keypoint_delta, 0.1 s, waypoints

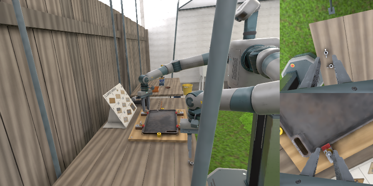R 14 519 1339, 1 100 0, -75 1 -66, 38. L 211 485 647, 0 100 1, -97 0 24, 35. Base. Camera 1372, -2 27 96, 100 8 0

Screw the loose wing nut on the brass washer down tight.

R493500501494500497504500504 L500500501500499499500499499 B501500500
